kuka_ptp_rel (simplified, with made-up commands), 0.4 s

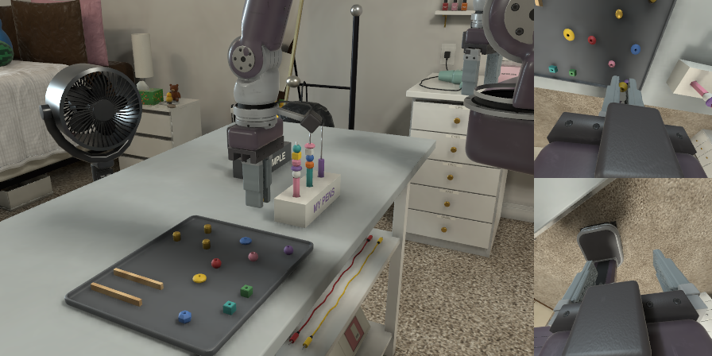R joints 18 -3 38 118 0 28 -18, 314 -270 997, 0 0 -100, 0 -100 0, 94. L joints 20 36 21 105 -1 17 0, 400 311 887, 0 0 -100, 31 -95 -1, 14. Torso joints 752. Base. Camera -163 826 1206, 68 -65 -35, -69 -72 -1

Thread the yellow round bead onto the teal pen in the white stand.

R: PTP_REL {A1 0.02, A2 1.49, A3 -1.65, A4 1.04, A5 0.01, A6 -0.86, A7 -0.02}
L: PTP_REL {A1 -11.37, A2 -7.40, A3 -1.82, A4 0.18, A5 0.08, A6 9.04, A7 11.32}
L: GRIP(12.1)
SET_torso({t1 1.7})
